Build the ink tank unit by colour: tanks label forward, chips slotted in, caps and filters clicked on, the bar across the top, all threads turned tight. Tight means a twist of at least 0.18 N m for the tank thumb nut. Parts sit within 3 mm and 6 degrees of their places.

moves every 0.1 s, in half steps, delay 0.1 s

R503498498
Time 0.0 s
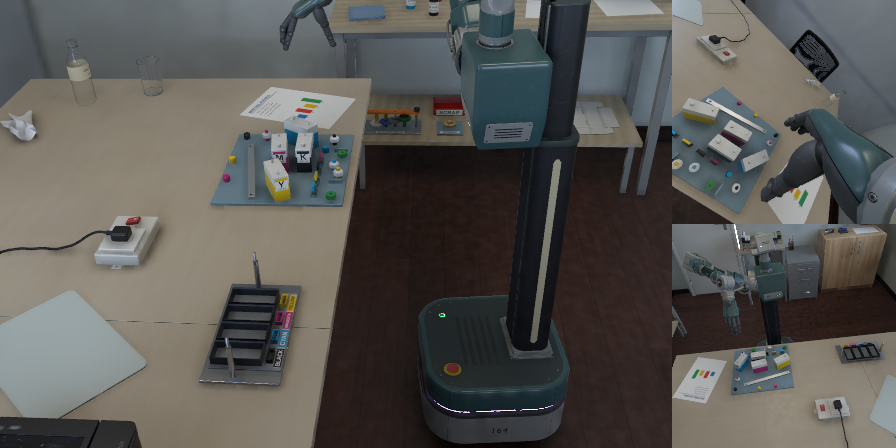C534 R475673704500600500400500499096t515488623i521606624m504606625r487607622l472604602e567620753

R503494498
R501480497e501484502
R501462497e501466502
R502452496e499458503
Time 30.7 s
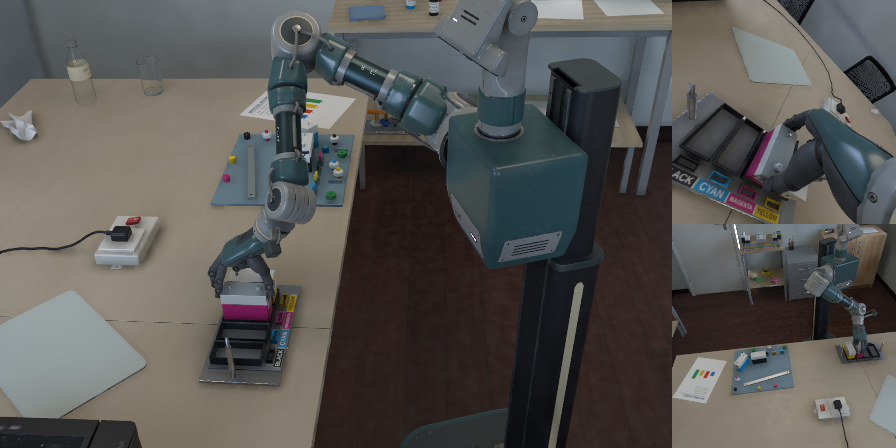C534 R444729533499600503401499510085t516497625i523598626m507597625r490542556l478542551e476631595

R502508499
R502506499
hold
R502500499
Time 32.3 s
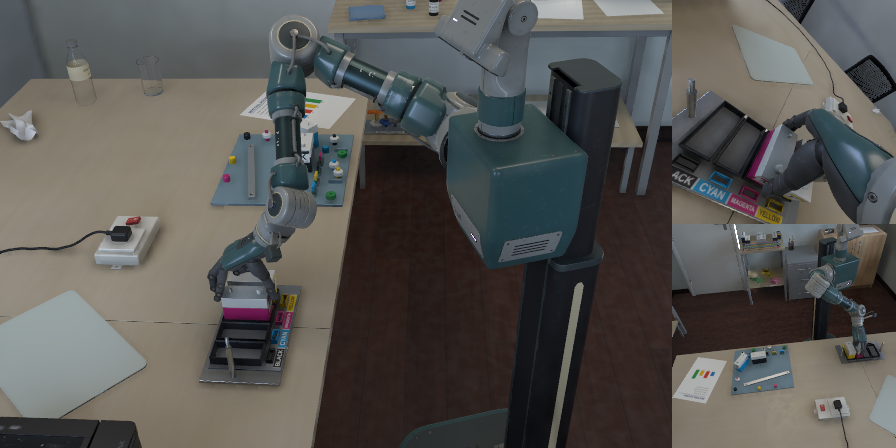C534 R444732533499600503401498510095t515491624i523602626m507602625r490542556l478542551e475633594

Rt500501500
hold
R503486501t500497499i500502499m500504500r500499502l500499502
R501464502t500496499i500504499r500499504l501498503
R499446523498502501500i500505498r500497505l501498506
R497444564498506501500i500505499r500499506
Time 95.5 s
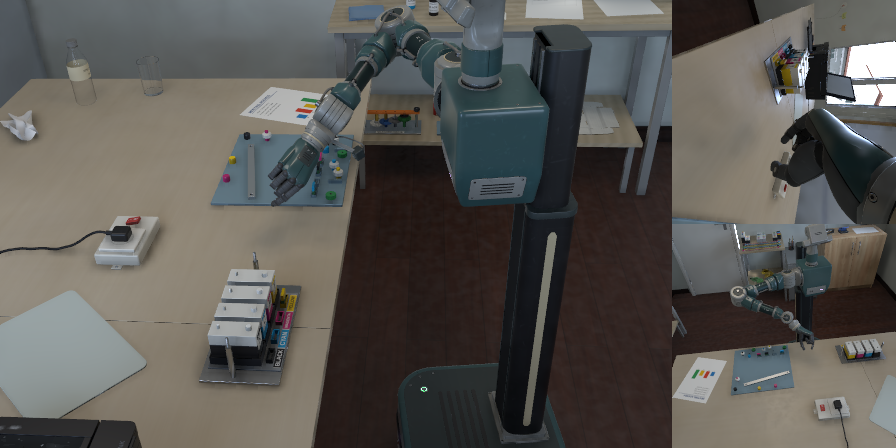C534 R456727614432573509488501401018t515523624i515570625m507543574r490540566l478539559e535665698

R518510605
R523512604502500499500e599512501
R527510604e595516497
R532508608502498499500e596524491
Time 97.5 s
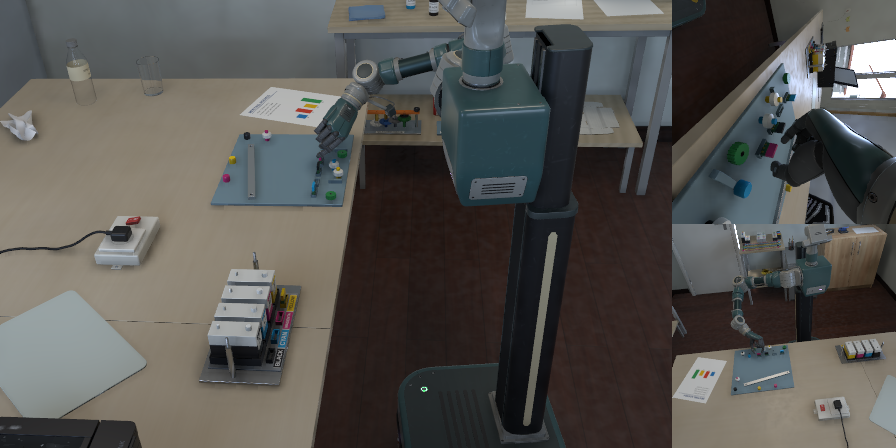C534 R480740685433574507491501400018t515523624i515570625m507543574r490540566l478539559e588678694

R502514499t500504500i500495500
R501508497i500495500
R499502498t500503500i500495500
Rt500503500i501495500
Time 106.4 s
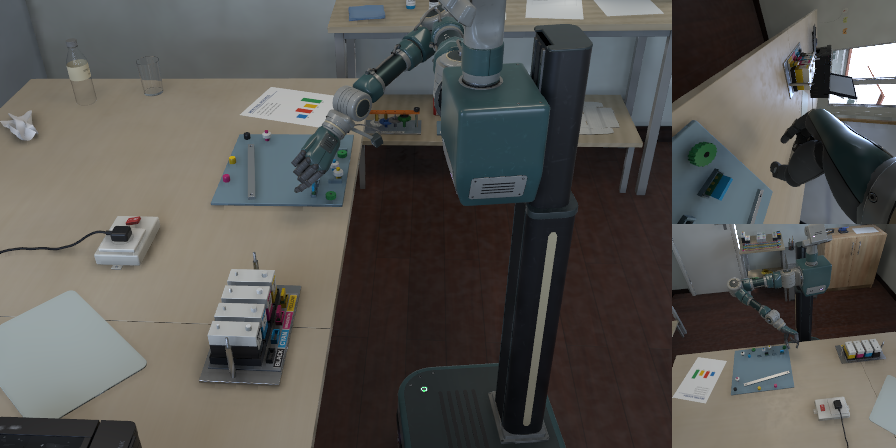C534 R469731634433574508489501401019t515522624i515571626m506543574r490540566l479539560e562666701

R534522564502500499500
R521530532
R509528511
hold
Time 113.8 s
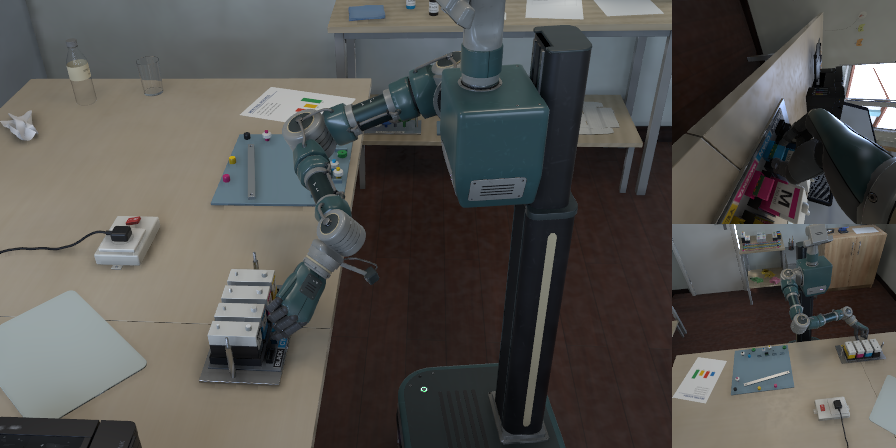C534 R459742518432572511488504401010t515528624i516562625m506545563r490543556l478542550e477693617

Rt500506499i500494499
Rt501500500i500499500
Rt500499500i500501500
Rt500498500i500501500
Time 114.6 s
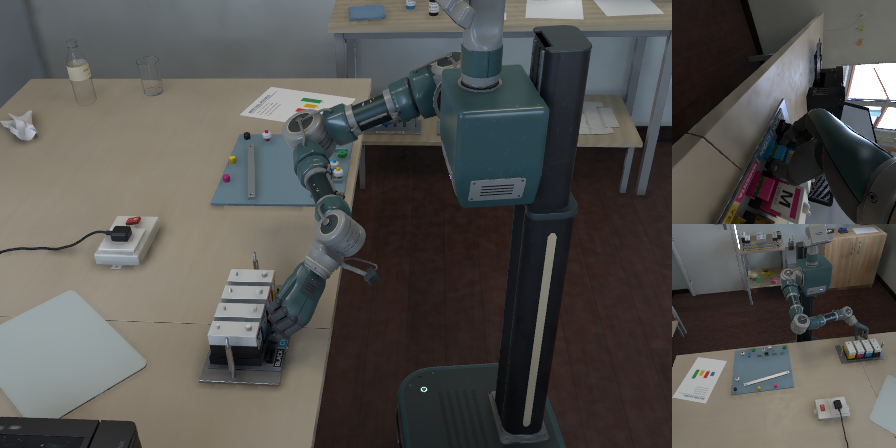C534 R459742518432572511488504401017t515524624i515567626m506544563r490543556l478542551e477694617

Rm500500506r500498507l501498506
Rm500500506r500500504l500499503
R503486501m500500503r500500504e496486500
R501462502m500500502l500500502e491474500
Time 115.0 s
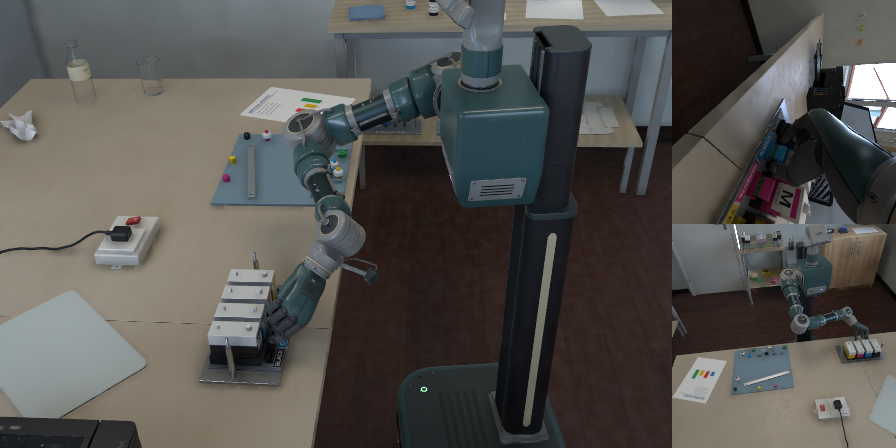C534 R459742518432572511488504401019t515523624i515571626m506544570r490541562l478540556e477694617

R496434514m500500502r500500502e487460514
R491412537e484442541
R486408568m500500502r500499501l500500502
R483424595m500500502
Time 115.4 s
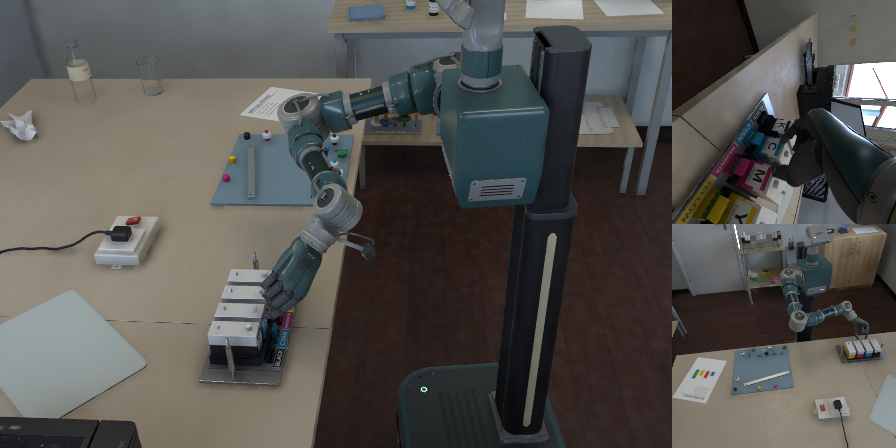C534 R457725525432572511488504401019t515523624i515571626m506543572r490541565l478540558e474682625

R481448612500500500500m500500502r500499501
R483464620l501499501
R486476625e547472634
R489484626500500500500e561468635
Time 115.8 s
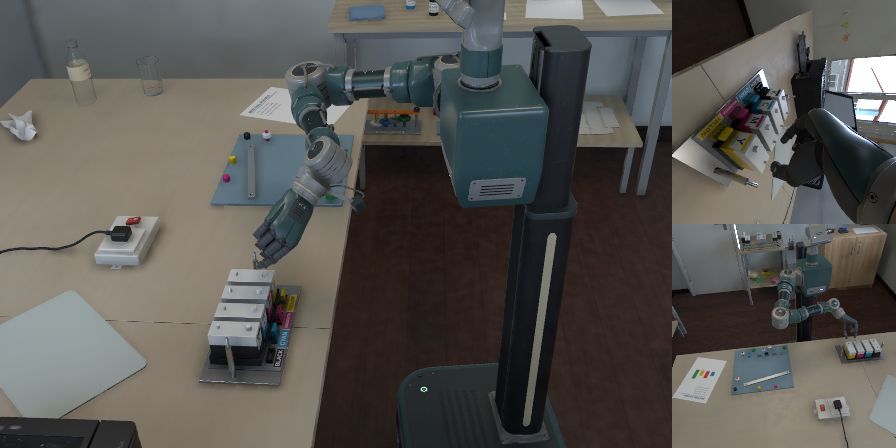C534 R453716551432572510489503401019t515523624i515571626m506543574r490540566l479539560e481675652

R493492626499500498500
R498496626
R501498626
R505498626
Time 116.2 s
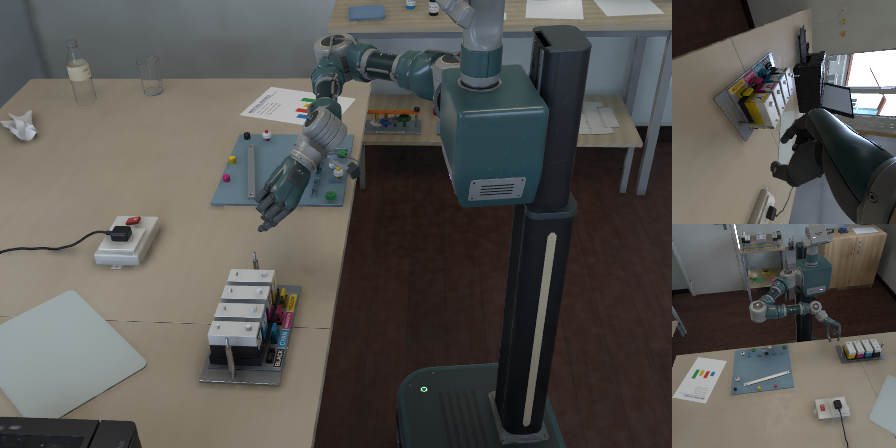C534 R452715578432573509489503401019t515523624i515571626m506543574r490540566l479539560e499670678

R510500626500500500500
R514500626
R517498626499500498500
R521500626
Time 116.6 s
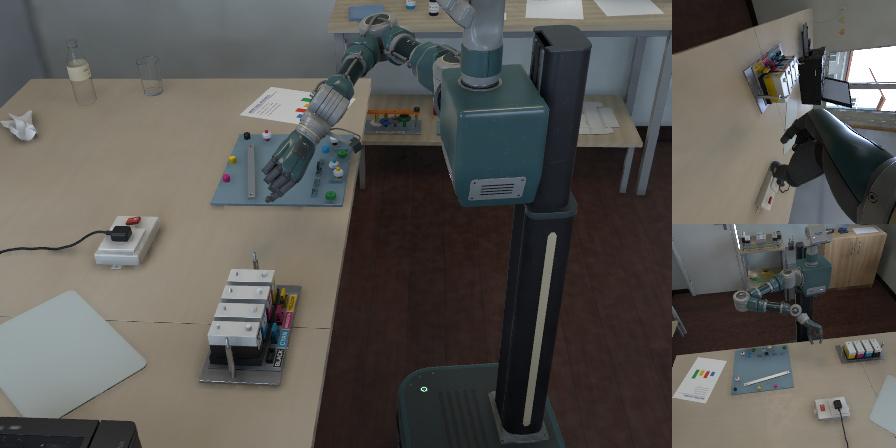C534 R455715602432573509490502401019t515523624i515571626m506543574r490540566l479539560e520667692

R524500627
R529500624500502500500
R533500622
R537504622
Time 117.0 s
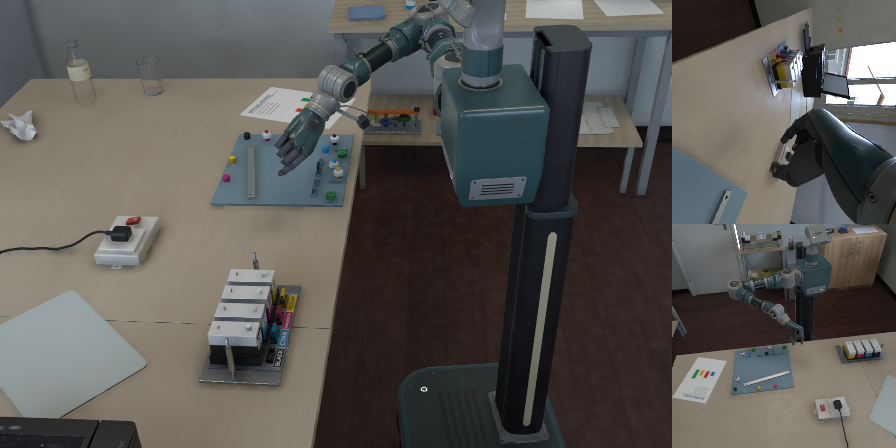C534 R461715629433574508489501401019t515523624i515571626m506543574r490540566l479539560e551665701

R542510621
R544516618
R546528612
R546542605e576546475
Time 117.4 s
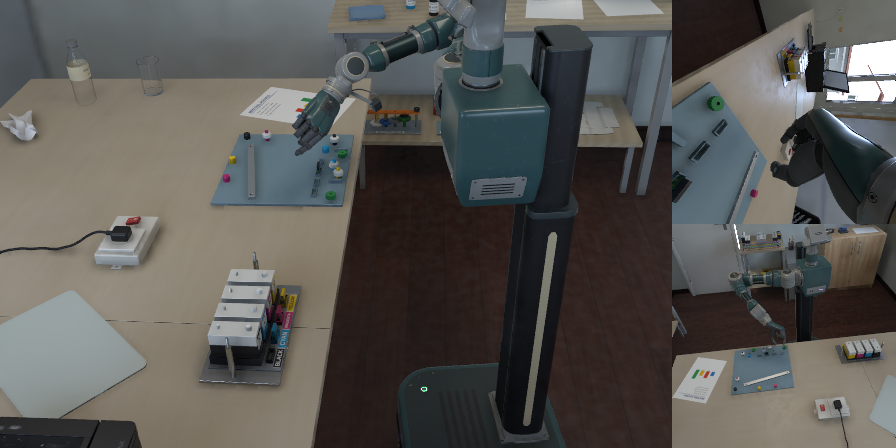C534 R471719658433574508489501401019t515523624i515571626m506543574r490540566l479539560e580664698

R542558586
R533572562
R520574539
R508558518
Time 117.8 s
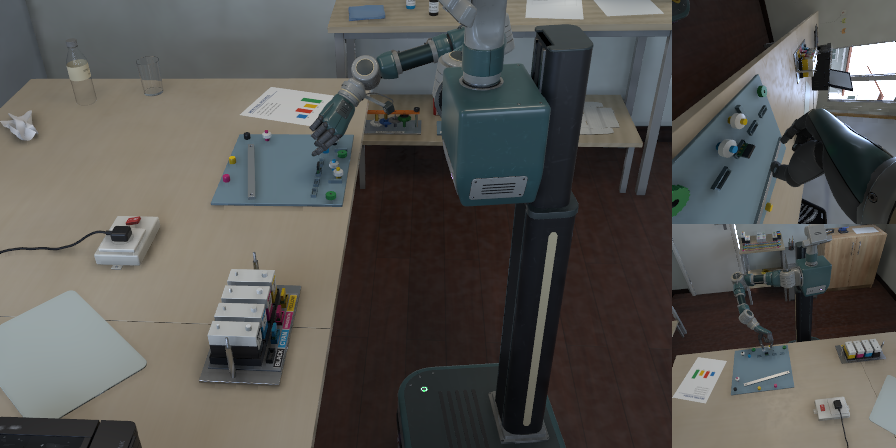C534 R478731672433574507490501401019t515523624i515571626m506543574r490540566l479539560e588671695

R502536503
R501516497
hold
hold
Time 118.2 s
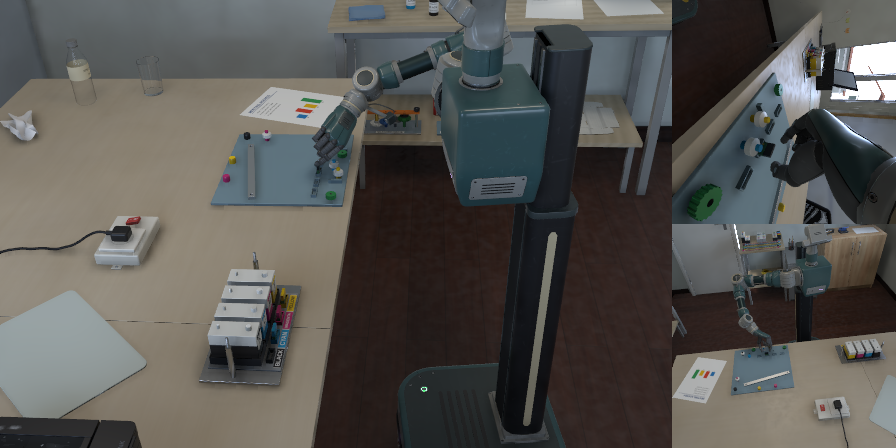C534 R479738673433574508490501401019t515523624i515571626m506543574r490540566l479539560e587672695

R500506500499500498500
R499514498
R499518498
R501518497t500502500i500495499
R501514497t500504500i500493499
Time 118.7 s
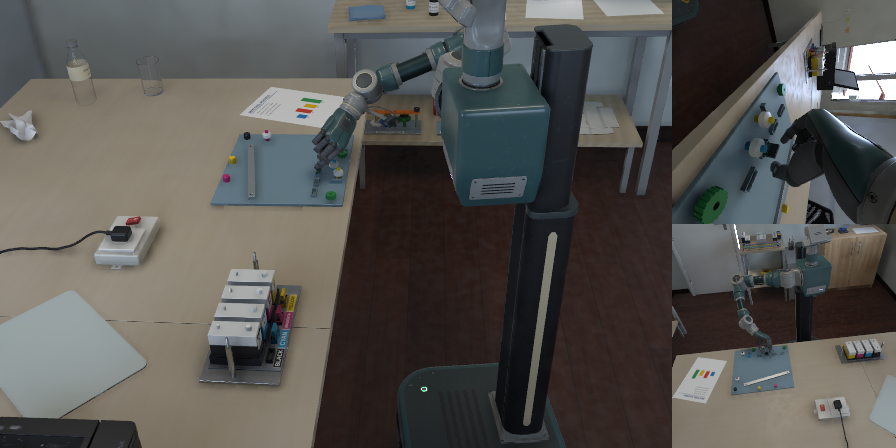C534 R478740673434574507490501401019t515523624i515571626m506543574r490540566l479539560e586673695

R501508497i500494500
Rt500504500i500496500
Rt500503500i500496500
R500500500t500504500i500499500
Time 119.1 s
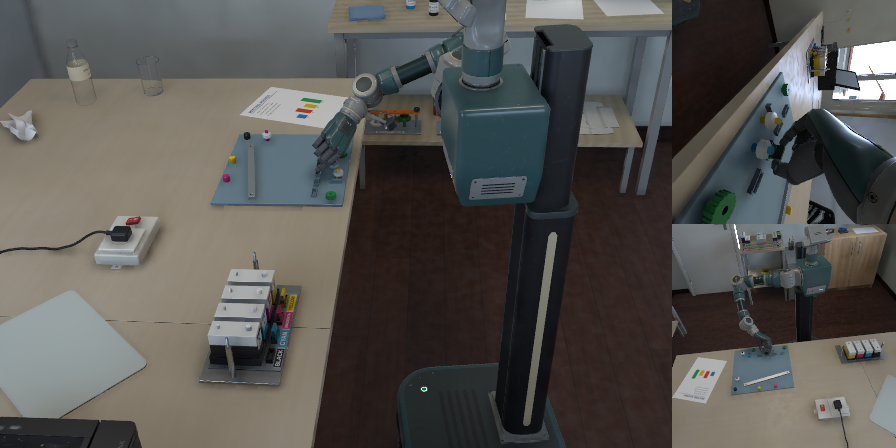C534 R479743673434574507490501400012t515527624i515564626m506543574r490540566l479539560e585673695

R499496498t500502500i500496499l500500499
R500476496t501506498i501491497m500500498r500501498l500500498
R497448490t501509497i502487496m500500497r500500497l501500497
R488420470t501510497i502489497m500500497
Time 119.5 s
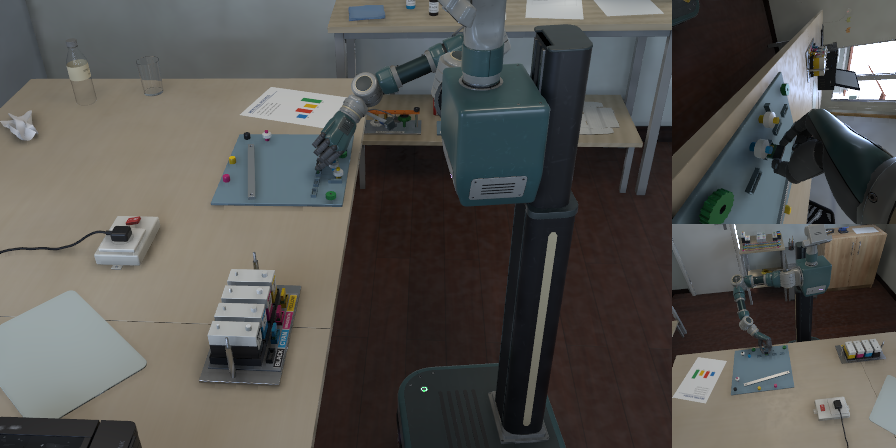C534 R478741673434574507490501400011t515528624i515563625m506543574r490540565l479539559e586673695

R476406447t501511497m500500497r500500497l501500497
R464414417m500500497r500500497
R457432396m500500497l500500497
R455452381m500500497r499500497
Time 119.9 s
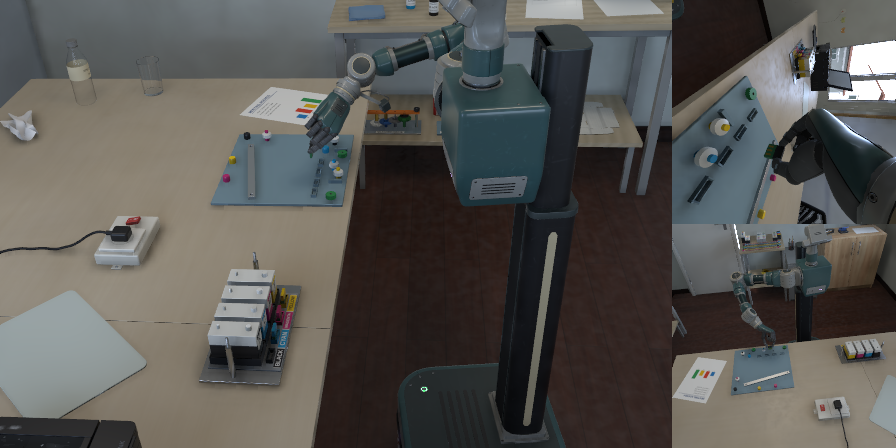C534 R472722660434574508490501401010t515528624i516562625m507544569r491540561l480539555e580666698

R455468373
R458478370m500500497r500501497l500501498
R461486368
R466492368497500499500m500500497r500501498
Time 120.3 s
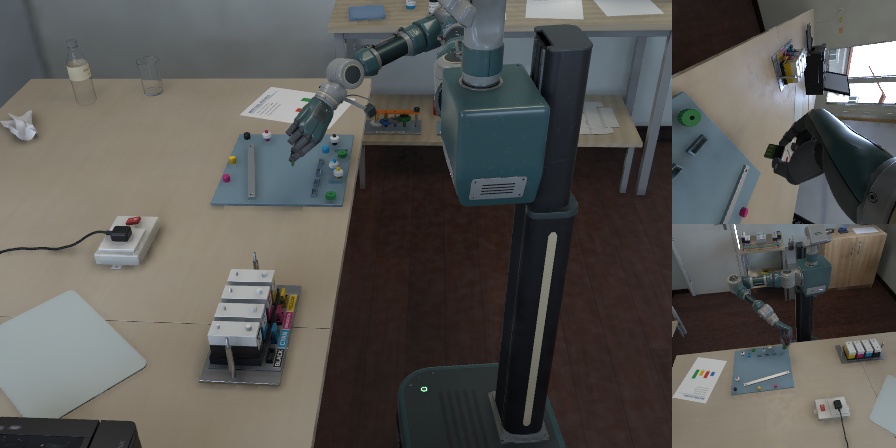C534 R464716638434574508490502401010t515528624i516562625m507544566r490540559l479539553e563664700

R469496366
R474498365m500501498r499501499l500501499e351506470
R478498365
R481498366501500502500
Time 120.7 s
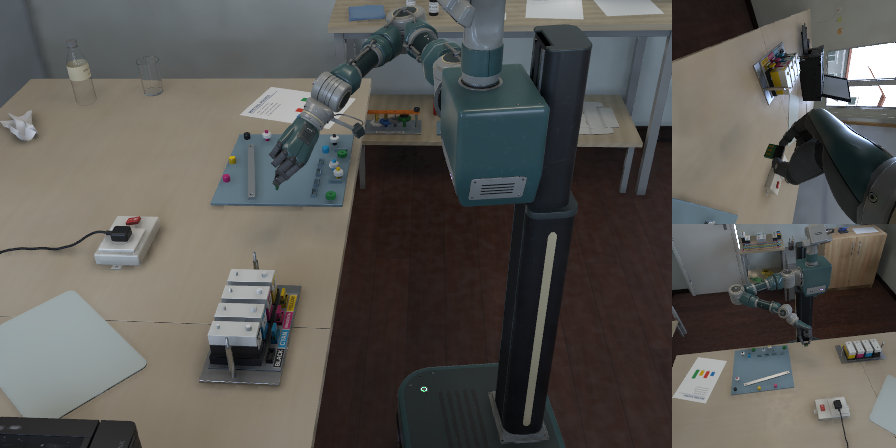C534 R455715606434575508490501401010t515528624i516562625m507544563r490541557l479540551e525666695

R487500365r500502499l500501500
R489500364
R493498363
R498498363e392518384
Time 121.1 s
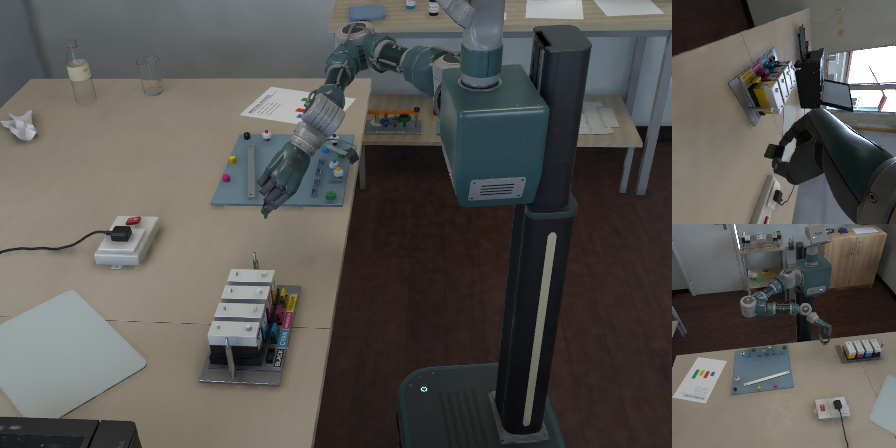C534 R452715581434574508489501401010t515528624i516562625m507545563r490543556l478541551e503670681

R502498363e406516376
R505500364e421516370
R509500363e435514367
R514500363e449512359
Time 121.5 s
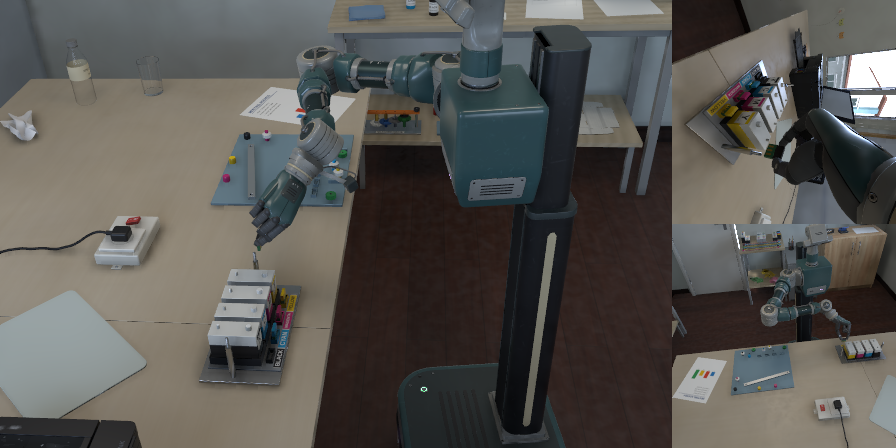C534 R451715549434574508489501401010t515528624i516562625m507545563r490543556l478542551e479674647

R517502364501500502500e463512358
R520510366e476514362
R523522372e491520367
R523542390498500501500e503530388
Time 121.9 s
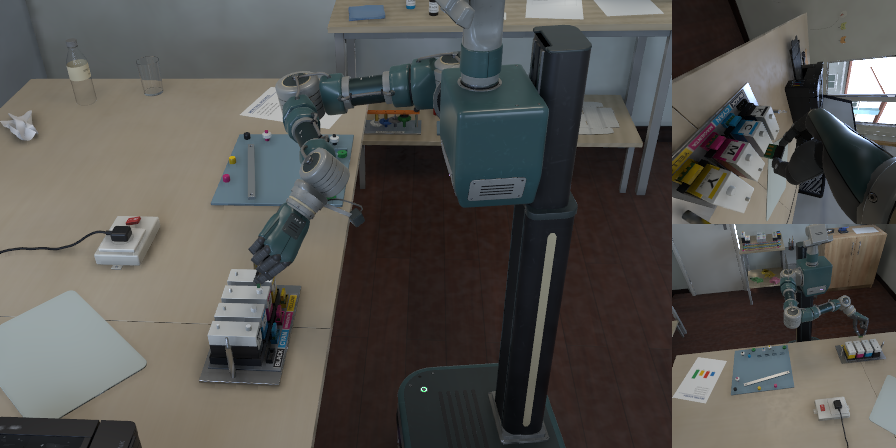C534 R455716520433574509489502401010t515528624i516562625m507545563r490543556l478542551e473677618

R519560416
R512570452
R506572483
R502562499
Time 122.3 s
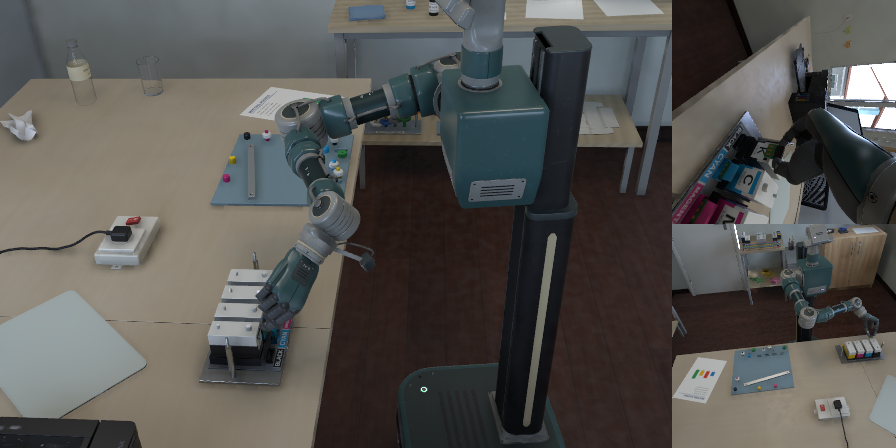C534 R458729505433574509488501401010t515528624i516562625m507545563r490543556l478542551e475686606

R503546501
R503524501500500500500
hold
hold
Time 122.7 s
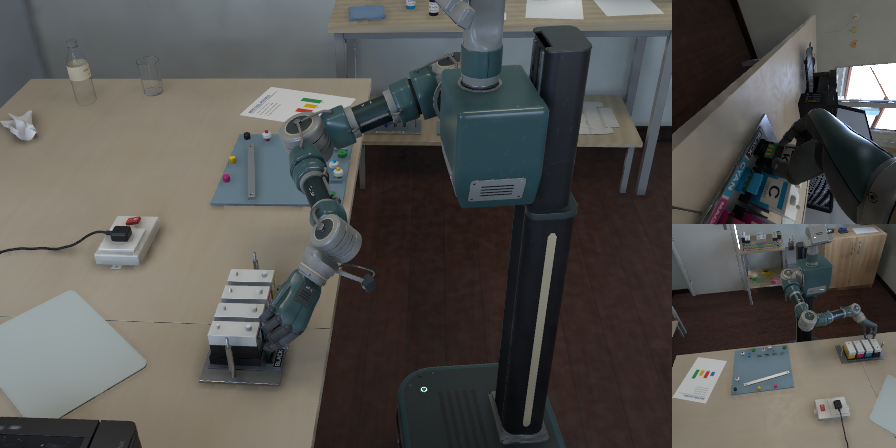C534 R458737505433574509488501401010t515528624i516562625m507545563r490543556l478542551e476690606

R502500499
R502504499499500503500
R502506496500500504500e507518496
R503506498e509524500
R502506499501500502500e509522500
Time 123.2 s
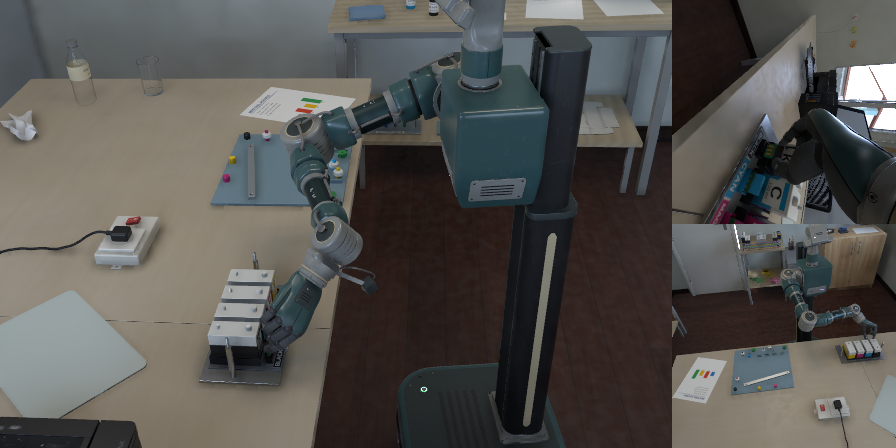C534 R458738505432573509488501401010t515528624i516562625m507545563r490543556l478542551e477691605

R500510500
R500512500
R502512499
R503510501
